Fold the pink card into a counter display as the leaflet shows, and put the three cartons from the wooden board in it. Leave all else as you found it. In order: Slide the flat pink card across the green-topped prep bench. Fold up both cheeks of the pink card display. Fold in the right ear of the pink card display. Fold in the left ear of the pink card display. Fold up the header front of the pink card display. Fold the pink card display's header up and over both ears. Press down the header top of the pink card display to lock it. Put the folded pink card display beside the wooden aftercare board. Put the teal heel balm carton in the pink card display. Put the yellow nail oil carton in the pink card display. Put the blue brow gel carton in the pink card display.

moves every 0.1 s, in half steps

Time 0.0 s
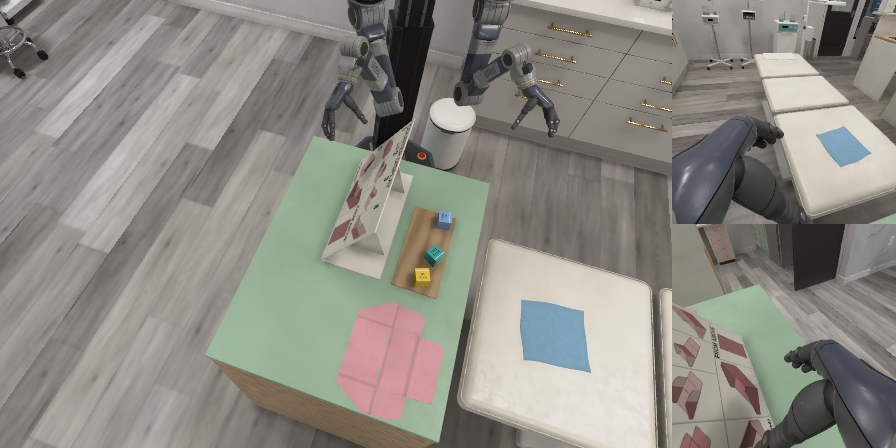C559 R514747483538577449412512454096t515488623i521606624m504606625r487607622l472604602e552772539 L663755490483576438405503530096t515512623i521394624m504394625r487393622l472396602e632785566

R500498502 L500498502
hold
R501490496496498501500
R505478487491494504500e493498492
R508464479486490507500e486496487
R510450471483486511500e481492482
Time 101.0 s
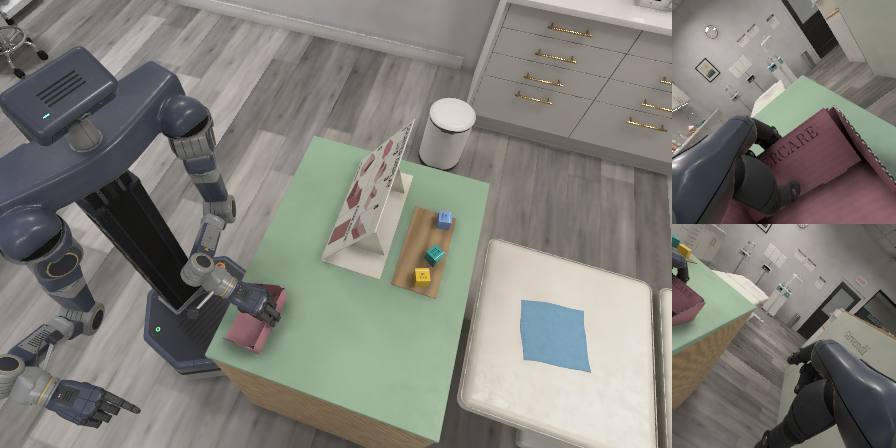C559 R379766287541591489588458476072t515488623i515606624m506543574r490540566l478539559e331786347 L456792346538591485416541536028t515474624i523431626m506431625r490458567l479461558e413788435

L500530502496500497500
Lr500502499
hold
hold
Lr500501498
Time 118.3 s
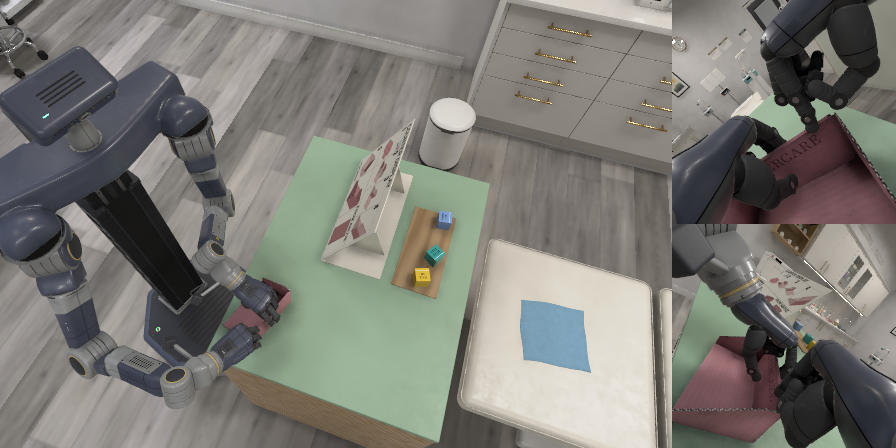C559 R447782333527589537567455559000t521544581i517551625m506543574r490541566l477539560e351777319 L456791347529594481422535552015t516465623i523435625m507436625r490459563l479460557e412789440

Lr500500497l500500498
Lt500498500r500500497l500500498
Lt500498500i500501500m500502500l500500498
Li500501500r500499498l500499498
Lt499506501m500500501r500501504l500501503
hold
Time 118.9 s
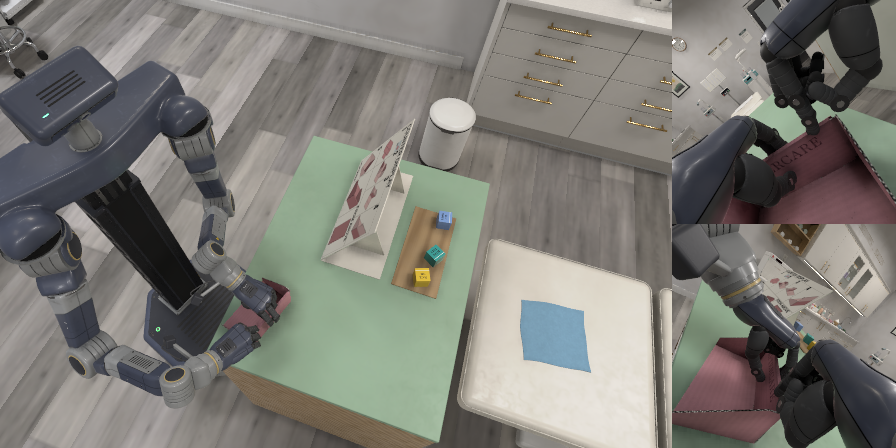C559 R446782333527589537567455559000t521544581i517551625m506543574r490541566l477539560e351777319 L456791347529594481422535552010t515462623i523437625m507438625r490459559l479460554e412789440

R504536509 Ll500501503
R504526509i500500499 Lt500503501r500500502l500500502
R504514509 Lr500500502
R502504509e502494490 Lr500500502l500500502
R501492506 Lr500500502
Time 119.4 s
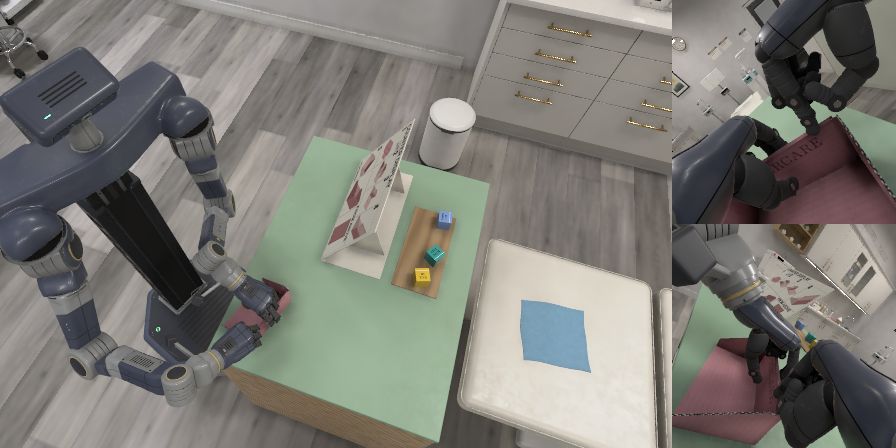C559 R447782333525589537567456560000t521544581i517549625m506543574r490541566l477539560e352776318 L457791347529594481422535552017t515469624i523437625m507438625r490460564l478461558e412789440

R499482504 Ll501500502
R499472504i499503501 L497498504500500500500
R497476504i500501500
R497484504
R500492502
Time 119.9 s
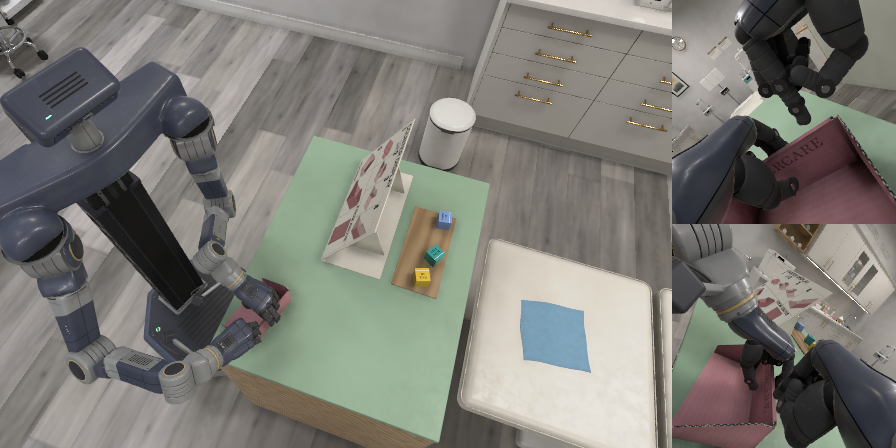C559 R447777334524590537568458560000t521544581i517546624m506543574r490541566l477539560e353775316 L457791347529594481422534552017t515469625i523437625m507438625r490460566l479461560e412789440

hold
Ri500502501
L500500502
hold
hold
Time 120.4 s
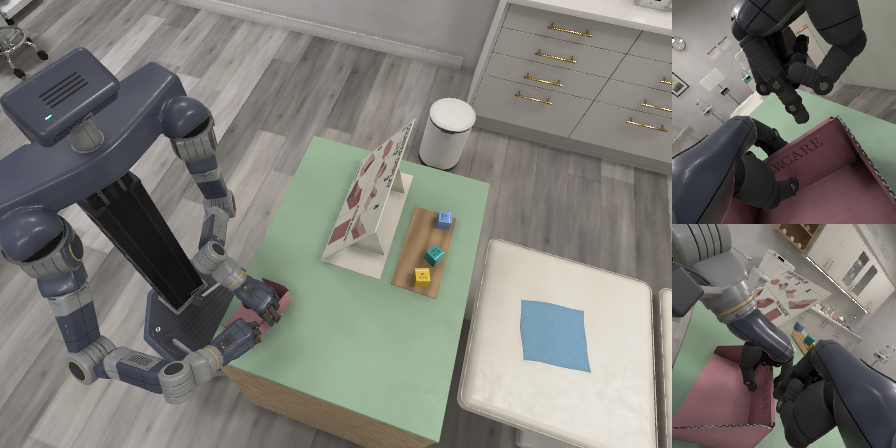C559 R447777334524590537568458560000t521544581i518548625m506543574r490541566l477539560e353774315 L457791347529594481422534552017t515469625i523437625m507438625r490460566l479461560e412789440

hold
R500502502
hold
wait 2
R490482498500502500500 L502502502500504500500t500496500i500503501m500504500
R476464489500508500500 L504506503500506500500t500494500m500505500
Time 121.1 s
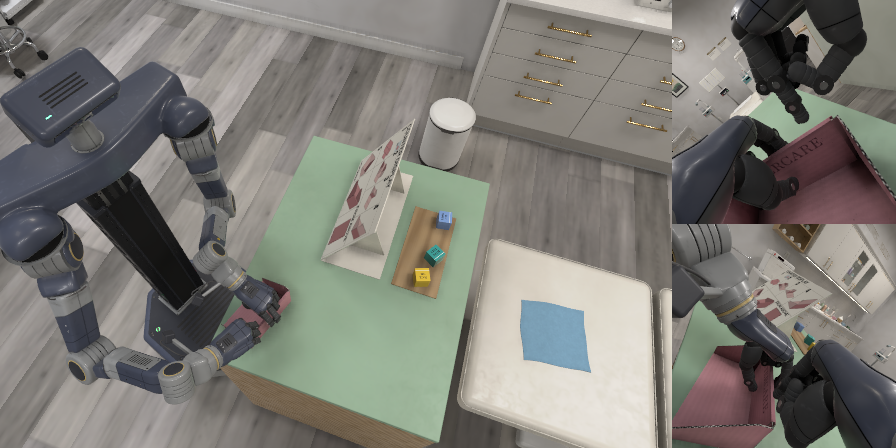C559 R446775333524590537568458560000t521544581i518548625m506543574r490541566l477539560e352774315 L457791346528594481422534553016t515468625i523438625m507438625r490460566l479461560e412789440

R447468469498522500500 L501504504500504500500i500504500m500505500
R420482451496534499500 Lt500494500i500506500m500505500
R408490442496540499500e432532559 Lt500495500i500506500m500503500
R404492441496542499500e441530565 L502500502t500499500i500506500m500500499
R404492441494542501500 L502486502t501495498i500503498m499504498
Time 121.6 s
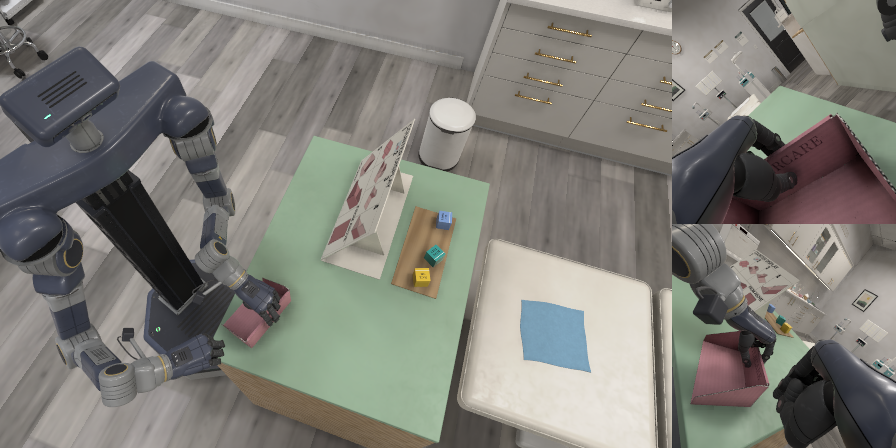C559 R426770319535590525583458537000t521544581i518548625m506543574r490541566l477539560e337781328 L457791347528594480423534554005t515463625i524443626m507443626r490460566l479461560e411789441

R404492439494542501500 L502466502t501487495i499506497m499507497r500499498l500500498
R404492439496540501500 L506444501t502479491i498507496m499510496r500500497
R404492441496540501500 L511428498t503478492i498508497l501500497
R404492441496542501500 L517410495r500500497l501500497
R406492440496542501500 L524394493t502480492i498509497r500500497
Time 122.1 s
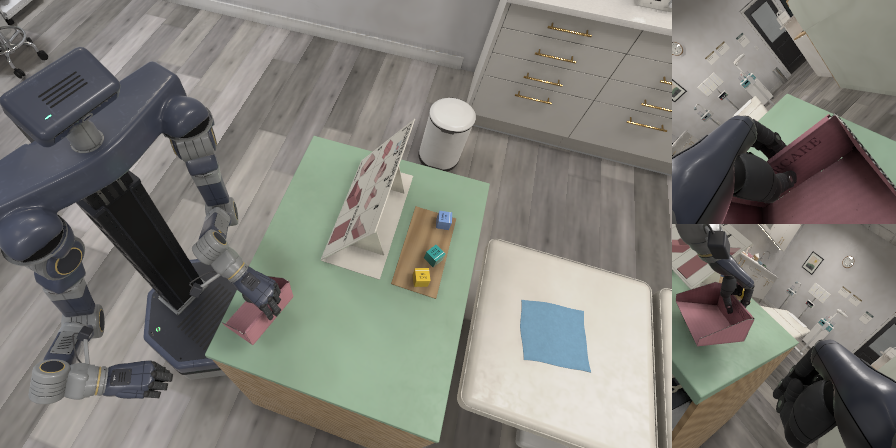C559 R400768302542591505591458503000t521544581i518548625m506543574r490541566l477539560e334786344 L460775346528594480423534554002t515461624i524444625m506444625r491460563l480461557e416788429

R410492442496538499500 L526388493m499509496l500500498
R417494448496536501500 L528388494r499500497l500500498
R437494460496528501500 L535390497
R460496475498518502500 L545394501r500499497l500500498
R476498487500510500500 L558402506
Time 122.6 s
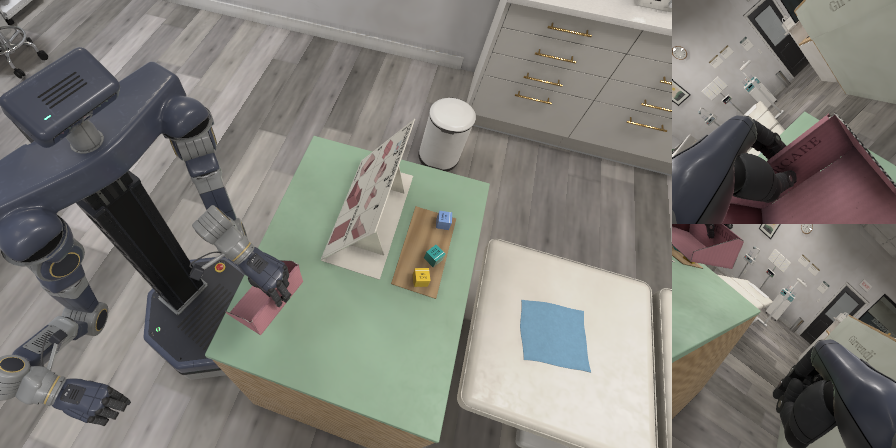C559 R382766289542590491588457479000t521544581i518548625m506543574r490541566l477539560e333787347 L468748344528594480423534554002t515461624i523444625m505444625r490460559l479461554e428775402

R485498493500506500500e489498502 L571410513r500499498l500499498
R492498498 L582422519498502498500
L589432525498504498500
L596442528498506500500t501481492i498510496r500499499l500499499
L602452531498506500500
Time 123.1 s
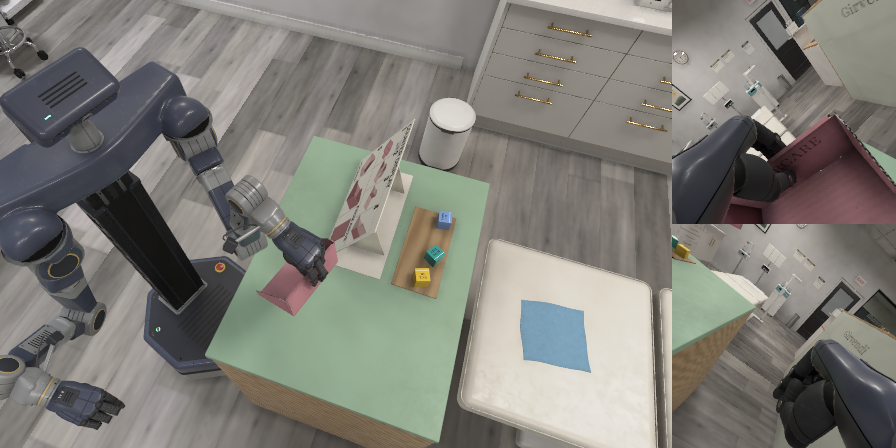C559 R379766287541591489587458476000t521544581i518548625m506543574r490541566l477539560e332786347 L489726348528594480425534556002t515461624i523444625m505444625r490459557l479460552e444758392

L605460534498506498500
L605466534498506498500r499498499l500499499
L605472536498506498500
L603476536498506498500
L591482533498506498500
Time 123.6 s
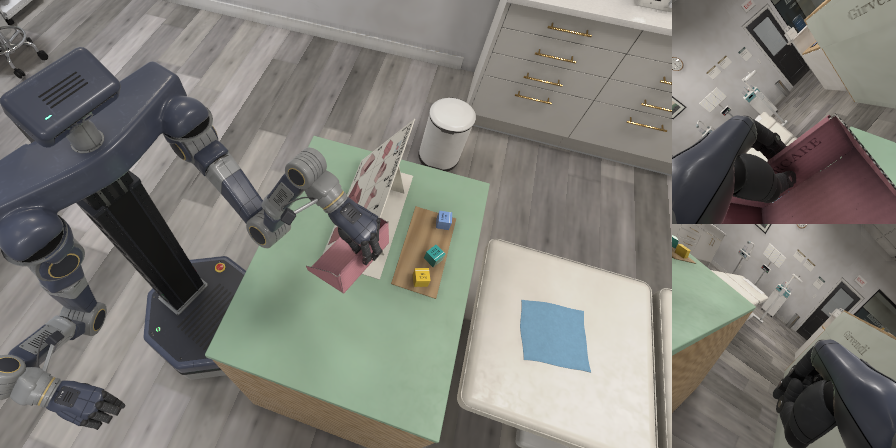C559 R379766287541591489587458476000t521544581i518548625m506543574r490541566l477539560e332786347 L521715358527594477429535561002t515461624i523444625m505445625r490457555l478458551e460746396

L572486527e530470514
L545490518
L523494509498500498500
L507498504
hold
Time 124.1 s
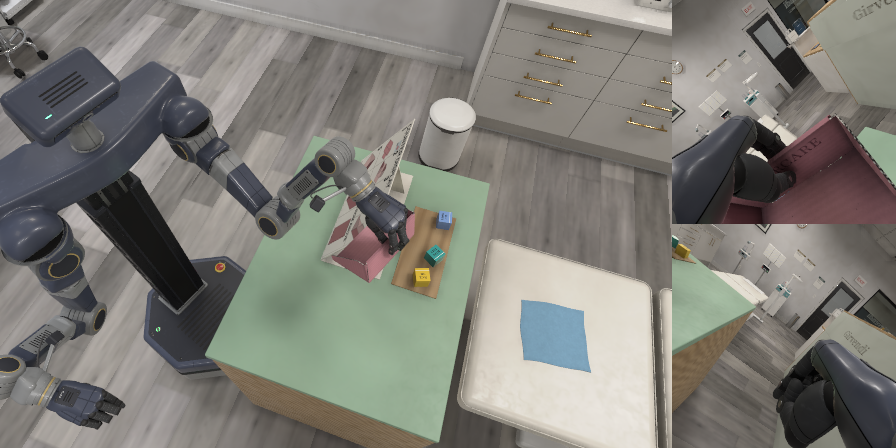C559 R379766287541591489587458476000t521544581i518548625m506543574r490541566l477539560e332786347 L533713362527593476430536562002t515461624i523444625m505445625r490457555l478458551e465741399

hold
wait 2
L497498504
L493496503
hold
L498498502
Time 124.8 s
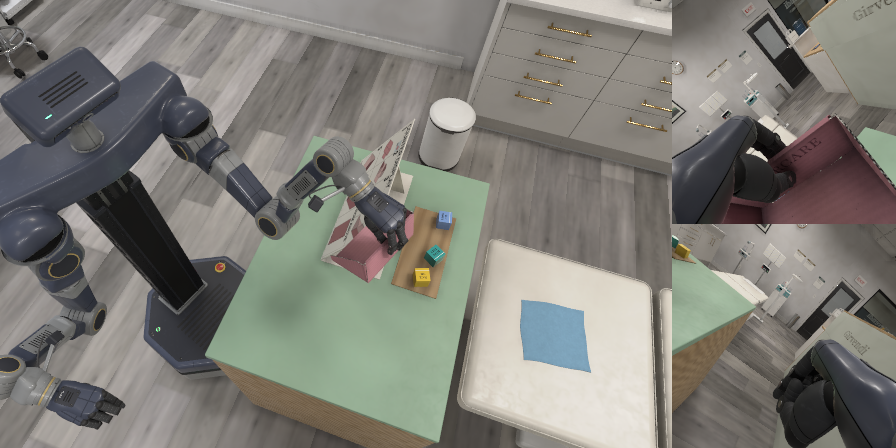C559 R379766287541591489587458476000t521544581i518548625m506543574r490541566l477539560e332786347 L533713362527593476430536562002t515461624i523444625m505445625r490457555l478458551e465741398

hold
hold
R500496502 L500496502t500481492
R500486502e500488498 L498486502e500486498
R498470502e502472500 L497470504e500470500
R498456502e498458498 L497456504e502456500
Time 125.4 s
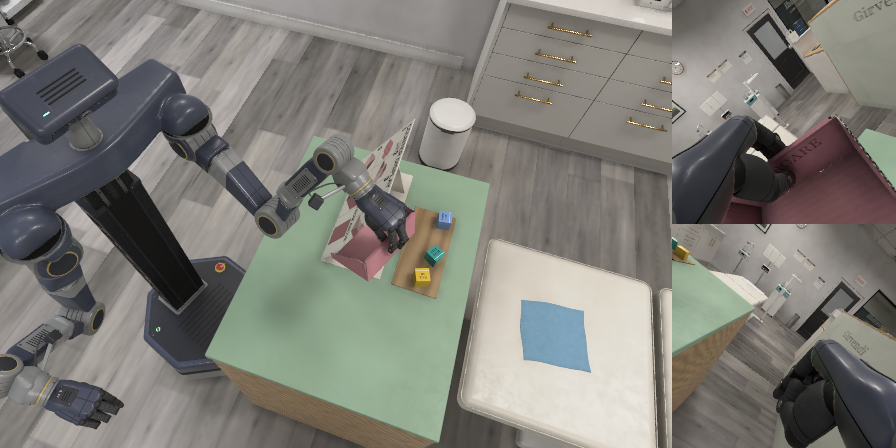C559 R379763287541591489587458476000t521544581i518548625m506543574r490541566l477539560e332783347 L533710362527593476430536562002t514461624i523445625m505444625r490457555l478458551e465738398

R500448502e495456493 L499448504e502450498
R500448502e495456493 L500448502e502448498
R500454502e498458498 L498454502e502454500
R498462502e502460502 L498462502e500460500
R498474502e508464512 L499474504e496472501
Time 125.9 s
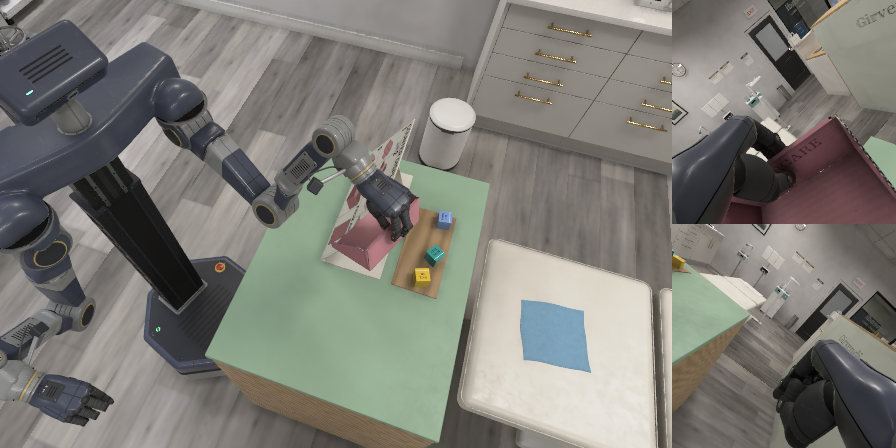C559 R379751287541591489587458476000t521544581i518548625m506543574r490541566l477539560e331771346 L533698362527593476430536562002t514461624i523445625m505444625r490457555l478458551e465725398

hold
hold
R500498502
hold
hold
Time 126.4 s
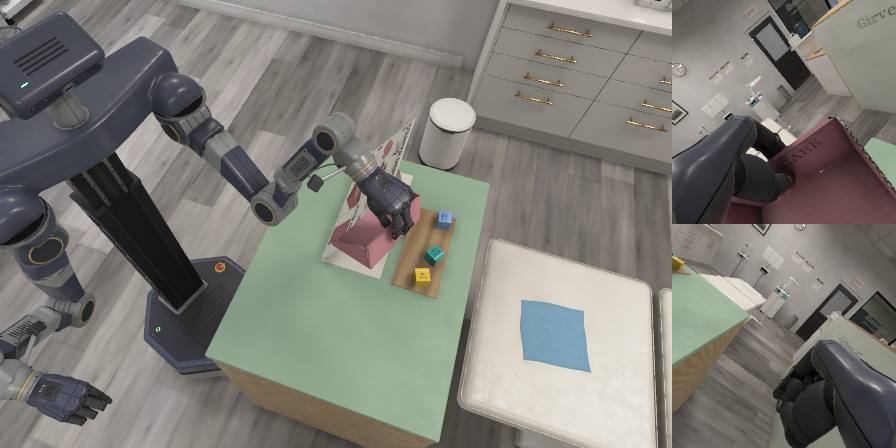C559 R379749287541591489587458476000t521544581i518548625m506543574r490541566l477539560e332769347 L533696362527593476430536562002t514461624i523445625m505444625r490457555l478458551e465723398

hold
B498503499
B495507497
B492511495
B489515494
